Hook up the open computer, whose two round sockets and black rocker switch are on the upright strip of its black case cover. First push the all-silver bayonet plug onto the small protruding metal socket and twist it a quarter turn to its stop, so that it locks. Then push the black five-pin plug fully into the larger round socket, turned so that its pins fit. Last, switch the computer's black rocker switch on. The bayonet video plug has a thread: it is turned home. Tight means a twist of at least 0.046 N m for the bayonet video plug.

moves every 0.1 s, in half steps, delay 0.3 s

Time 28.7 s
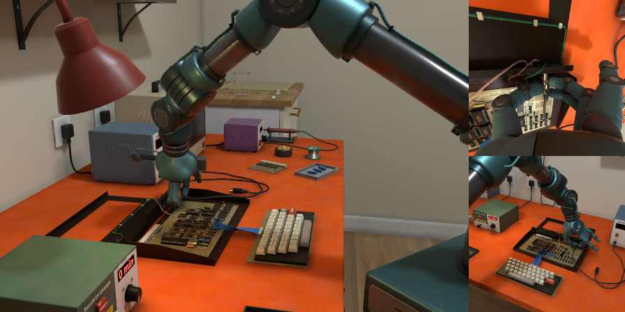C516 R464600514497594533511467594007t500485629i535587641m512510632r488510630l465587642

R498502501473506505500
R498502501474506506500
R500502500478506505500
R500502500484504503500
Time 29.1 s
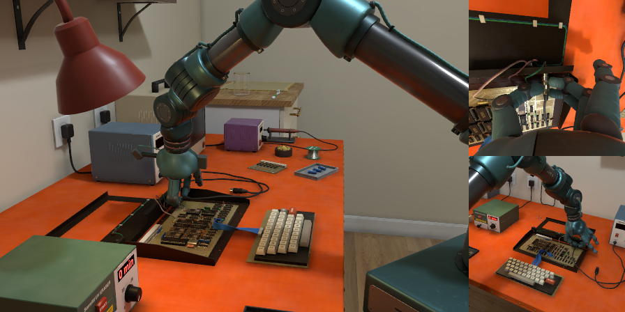C516 R464601514495597524515477596007t500485629i535580644m512510632r488510630l465584643

hold
hold
hold
hold
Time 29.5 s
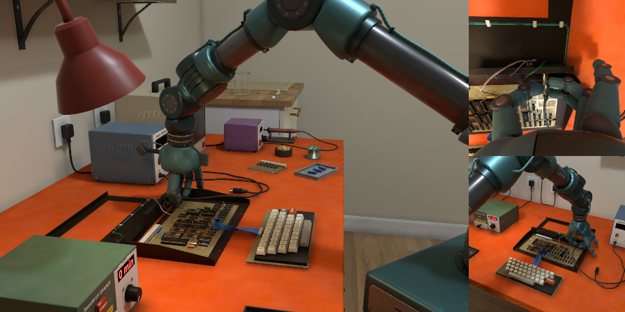C516 R464601514493599509518493598007t500485629i535580644m512510631r488510630l465584643

Rt500511493m500490495r500491496l500502499
Rt500499500m500499500r500499500l500501500
Rm500501500r500501500
Rt500499500
Rt500499500m500502500l500499500
Ri500501499m500502500r500501500l500501500
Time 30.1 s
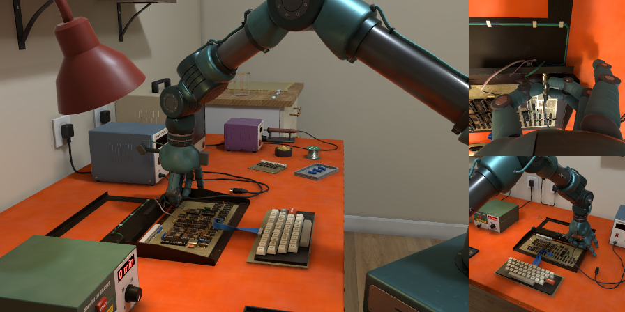C516 R464600514493599508518494598008t500484629i535580644m512510632r488511631l465585643

Rt500495500i500505497m500506500r500504500l500503498
Rt500495499i500514492m500505499r500506500l500511493
Ri500516490l500511492
Rt500499499i500513491r500502500l500512490
Rt500501500i500510492l500508493
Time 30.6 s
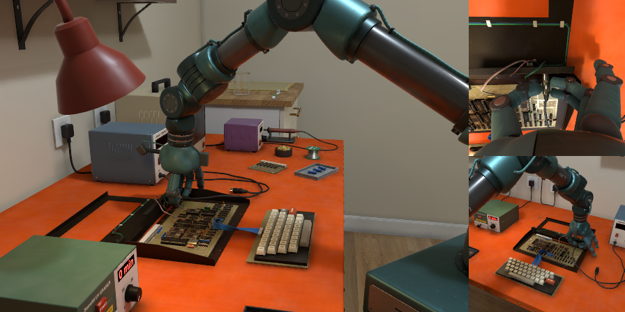C516 R464601514493599508518494598014t500482629i535583643m512514631r488514631l465586642

Rr500499500l500509493
Rl500506495
Ri500502498
Rl500503498
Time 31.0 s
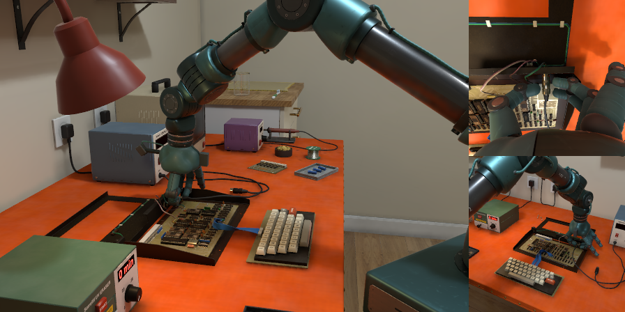C516 R464601514493599508518494598019t500480628i535599632m512517631r488517631l465596635

Ri500501499
R499500498512498498500
R500500497523496496500
R499500496532494494500
R499500498532492494500
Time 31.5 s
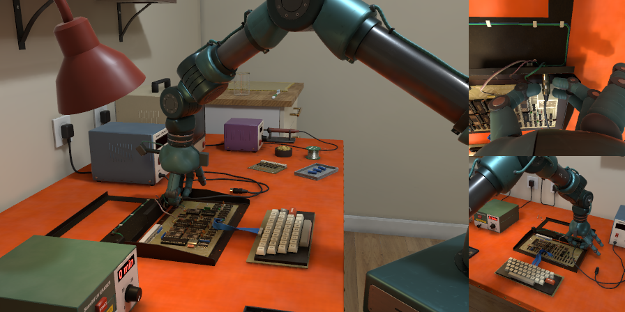C516 R464601514493599508518494598018t500481628i535602629m512517631r488517630l465602630

R500500497526494494500
R502500499520496496500
R500500500512498498500
hold
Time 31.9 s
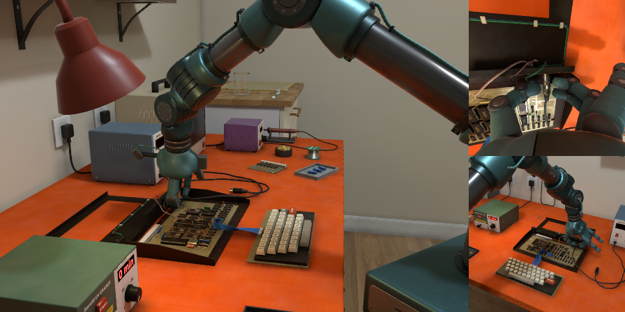C516 R464601514495596526514475596018t500481629i535602629m512517631r488516630l465601630

hold
hold
Rt500504500m500496500r500497500
Rt500505500m500495500r500495500
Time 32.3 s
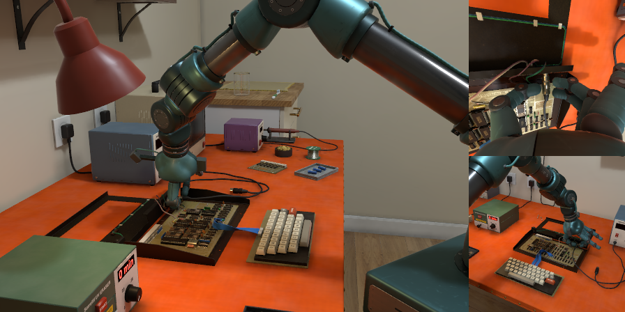C516 R464601514496594535512466593018t500481628i535602629m512517631r488516630l465601630

Rt500505500m500495500r500495500
Rt500504500m500495500r500495500
Rt500499500m500495500r500501500
Rm500495500r500501500
Rt500507495i500498502m500494496r500493496l500499500
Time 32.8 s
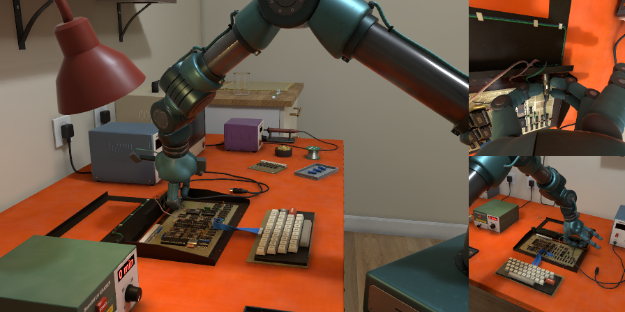C516 R464601514497594535512466593011t500484629i535602629m512513631r488513631l465601630

Rt500515491i500495505m500488492r500486493l500497502
Rt500520486i500494505m500484488r500483489l500494505
Ri500494505m500483489r500484491l500495504
Ri500494505l500496503
Ri500493505r500483490l500496502
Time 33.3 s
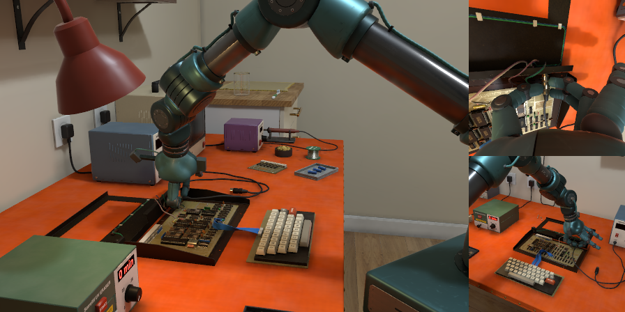C516 R464601514496594535512466593008t500485628i535601631m512511631r488511630l465598633

Rt500520486i500493505m500482488l500497502
hold
Ri500495503
hold
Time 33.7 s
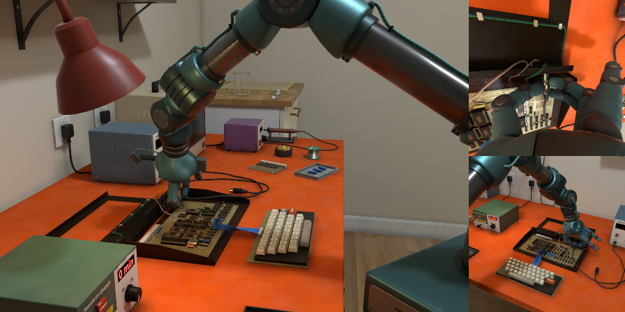C516 R464601514496594534511466593007t500485628i535593637m512511631r488511630l465590639

R500502500490502501500
R500502500480506504500i500497502
R501502502475508505500
R500502500474508506500
